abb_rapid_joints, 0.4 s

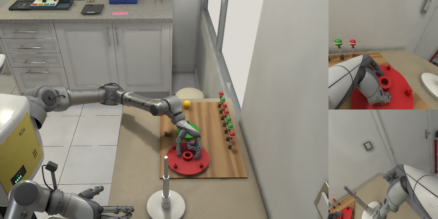R joints 56 65 -20 143 -127 87 -50, 509 -121 258, 43 73 -53, 85 -52 -2, 104, tips 9 -10 133, 25 112 135, 7 113 135, -11 113 131. L joints 26 58 -19 105 79 -51 43, 671 294 38, -2 -71 -70, -100 2 0, 35, tips 13 -15 134, 16 -86 136, 7 -47 80, -11 -44 71. Torso joints 652. Base. Camera 752 -586 986, -16 76 -62, 98 20 0
T_ROB_R: MoveAbsJ [55.7,64.9,-20.0,143.2,-127.2,87.1,-50.5], vmax, fine, tool0;
T_ROB_R: g_MoveTo 103.7;
T_ROB_R: Set_thumb [8.8,-10.0,133.1];
T_ROB_R: Set_index [24.9,112.2,134.9];
T_ROB_R: Set_middle [6.5,112.7,135.3];
T_ROB_R: Set_ring [-11.4,113.1,131.3];
T_ROB_L: MoveAbsJ [26.4,58.4,-19.2,105.2,79.3,-50.5,43.3], vmax, fine, tool0;
T_ROB_L: g_MoveTo 35.3;
T_ROB_L: Set_thumb [12.8,-15.3,134.0];
T_ROB_L: Set_index [16.4,-86.4,135.6];
T_ROB_L: Set_middle [6.6,-47.1,80.1];
T_ROB_L: Set_ring [-10.8,-43.6,71.3];
Set_torso [652.2];
Set_base [0.0,0.0,0.0];

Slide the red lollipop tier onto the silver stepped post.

T_ROB_R: MoveAbsJ [55.7,64.8,-20.0,143.1,-127.2,87.1,-50.5], vmax, fine, tool0;
T_ROB_L: MoveAbsJ [26.3,58.3,-19.3,105.1,79.2,-50.4,43.2], vmax, fine, tool0;
T_ROB_L: g_MoveTo 29.9;
T_ROB_L: Set_thumb [13.8,-18.3,134.0];
T_ROB_L: Set_index [16.4,-81.3,135.6];
T_ROB_L: Set_middle [7.1,-46.8,79.8];
T_ROB_L: Set_ring [-10.8,-43.5,70.8];
